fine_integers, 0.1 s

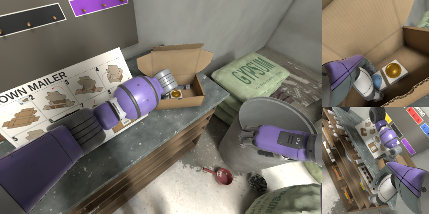R 288 -275 145, 24 -7 -97, 52 85 7, 33, tips 15 23 124, 21 71 125, 4 71 125, -12 71 121. L 605 -31 19, 1 0 -100, -100 -9 -1, 58, tips 15 -13 124, 21 -86 126, 4 -86 125, -13 -86 121. Base. Head -2 54. Camera 145 -2 558, 58 -2 -81, -3 -100 0
28751,-27467,14454,8001,27760,-34,3319,1493,2284,12407,2105,7102,12522,398,7104,12539,-1225,7150,12132,60487,-3073,1894,-23097,21141,-169,5845,1523,-1277,12433,2067,-8619,12554,353,-8625,12540,-1253,-8612,12135,0,0,0,-286,9470

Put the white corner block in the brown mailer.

28763,-27455,14457,8010,27773,-63,3305,1505,2259,12409,2102,7108,12520,401,7112,12536,-1222,7156,12129,60506,-3107,1885,-23095,21145,-177,6277,1523,-777,12433,2067,-8719,12554,453,-8625,12540,-1253,-8712,12135,-3,6,1,-292,9462
